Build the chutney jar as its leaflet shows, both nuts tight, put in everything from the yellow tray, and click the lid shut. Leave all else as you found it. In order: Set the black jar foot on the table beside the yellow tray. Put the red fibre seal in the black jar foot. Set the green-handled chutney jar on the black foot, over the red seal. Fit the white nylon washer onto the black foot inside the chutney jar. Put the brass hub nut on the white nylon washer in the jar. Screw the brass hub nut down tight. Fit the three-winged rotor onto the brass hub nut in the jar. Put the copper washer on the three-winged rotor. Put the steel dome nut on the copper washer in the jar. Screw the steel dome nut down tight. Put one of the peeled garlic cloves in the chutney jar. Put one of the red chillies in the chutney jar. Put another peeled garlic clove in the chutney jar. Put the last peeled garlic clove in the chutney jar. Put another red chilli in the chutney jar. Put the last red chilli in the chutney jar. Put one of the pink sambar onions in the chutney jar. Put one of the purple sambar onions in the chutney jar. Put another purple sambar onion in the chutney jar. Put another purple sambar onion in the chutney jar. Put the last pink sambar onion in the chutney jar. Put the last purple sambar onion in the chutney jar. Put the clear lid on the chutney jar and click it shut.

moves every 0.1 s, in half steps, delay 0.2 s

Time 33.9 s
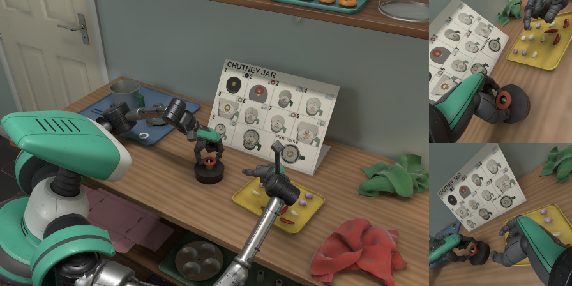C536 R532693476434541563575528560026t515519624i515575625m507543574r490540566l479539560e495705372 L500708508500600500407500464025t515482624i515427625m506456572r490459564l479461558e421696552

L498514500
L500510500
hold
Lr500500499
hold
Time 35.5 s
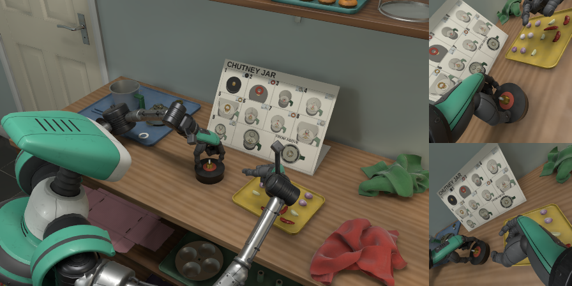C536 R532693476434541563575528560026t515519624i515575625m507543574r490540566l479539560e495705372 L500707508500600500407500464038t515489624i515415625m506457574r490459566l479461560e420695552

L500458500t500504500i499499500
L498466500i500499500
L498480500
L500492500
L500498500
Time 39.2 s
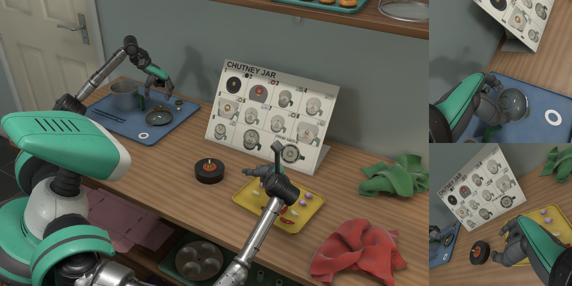C536 R532693476434541563575528560026t515519624i515575625m507543574r490540566l479539560e495705372 L448692593486599494408485465056t515489625i523418626m506418625r490460567l479461560e372695566

L445492590501500506500t500494500i500505500m500505500
L446492588t500496500i500506500m500505500e522474501
L449492583499500504500t500496500i500506500m500505500e529466498
L456492570t500496500i500506500m500505500e529468496
L470494551501500504500t500495500e530468492
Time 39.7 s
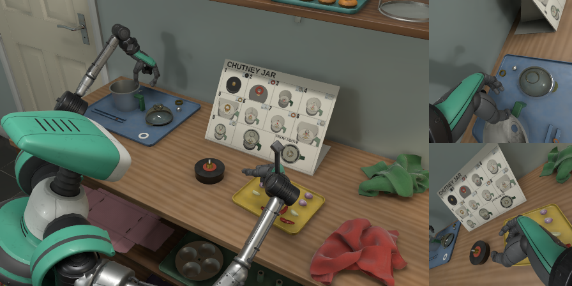C536 R532693476434541563575528560026t515519624i515575625m507543574r490540566l479539560e495705372 L434691615483598493408481465042t515483625i523425626m506425625r490460567l479461560e375692566

L484496527t500495500
Lt500498500i500501500m500501500r500500499l500500499
Lt500498500
hold
Li500499500
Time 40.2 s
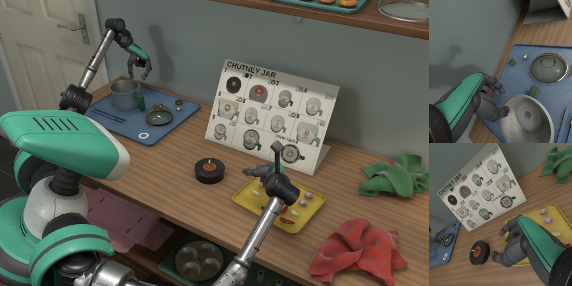C536 R532693476434541563575528560026t515519624i515575625m507543574r490540566l479539560e495705372 L427690626481598492409479465031t515477625i523431626m506431625r490460566l478461560e381685565

L500498500
L499506496
L495518487
L494528482
L495534487
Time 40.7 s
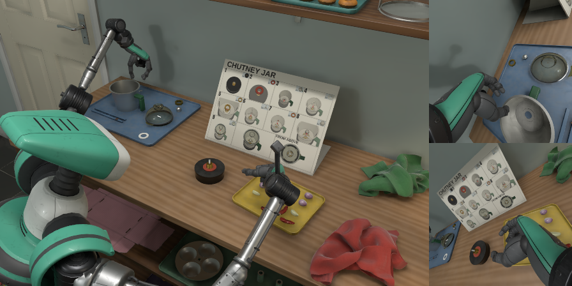C536 R532693476434541563575528560026t515519624i515575625m507543574r490540566l479539560e495705372 L427691626480598492409479465030t515476625i523430626m506431625r490460566l478461559e378688566

L497536493
L498538498
L498536500
L498532500
L498524500
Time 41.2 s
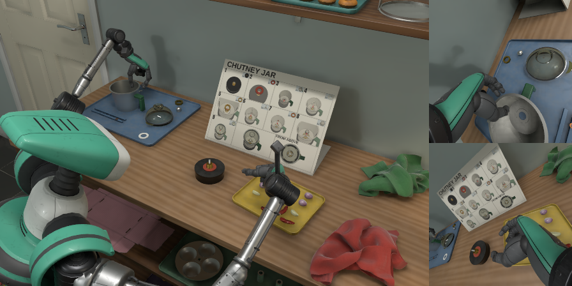C536 R532693476434541563575528560026t515519624i515575625m507543574r490540566l479539560e495705372 L426700623480598493409479465030t515476625i523430626m506431625r490460566l478461559e371694566

hold
hold
hold
hold
L500500500t500496500i500504500m500503500
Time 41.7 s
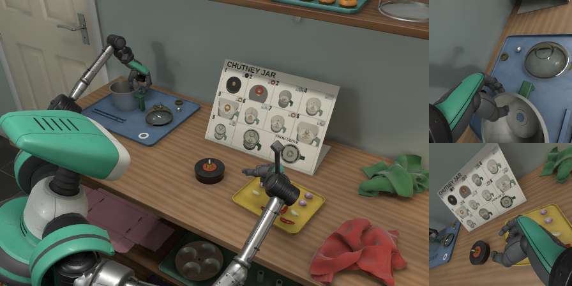C536 R532693476434541563575528560026t515519624i515575625m507543574r490540566l479539560e495705372 L426705623480598492409479465030t515476625i523430626m506431625r490460566l478461559e368696566

Lt500494500i500506500m500505500
Lt500494500i500506500m500505500
Lt500495500i500506500m500505500
Lt499495500i500506500m500505500
Lt499495500i500507500m500505500
Lt500495500i500507500m500505500
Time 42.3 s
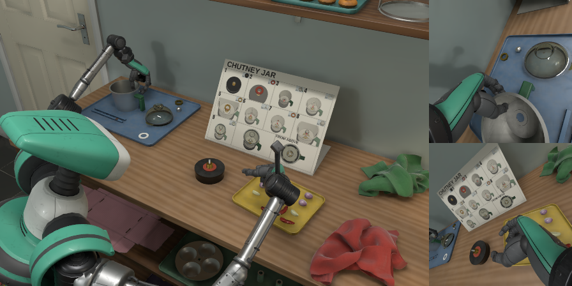C536 R532693476434541563575528560026t515519624i515575625m507543574r490540566l479539560e495705372 L426705623480598492409479465014t515468625i523439626m506438625r490460566l478461559e368696566

Lt500494500i500507500m500505500
Lt500494500i500506500m500505500
Lt500494500i500502499m500505500
Lt500497499i500504498m500501499
Lt501486495i498509497m500505497r500500499
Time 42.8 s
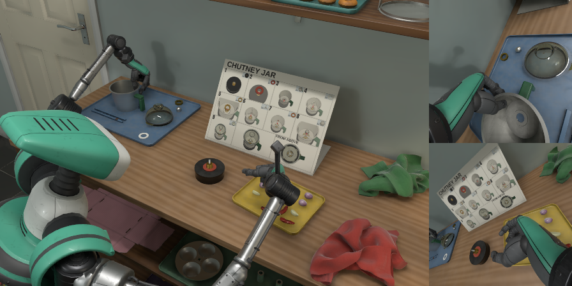C536 R532693476434541563575528560026t515519624i515575625m507543574r490540566l479539560e495705372 L426705623481598492409479465000t515461625i524446627m506445626r490460566l478461559e368696566

Lt503473488i497514494m499510494r500500497l501500497
Lt505465482i495516492m499512493
Li494516492r500500497
Li492516493m500513493r500500497l501500498
Ll500500498
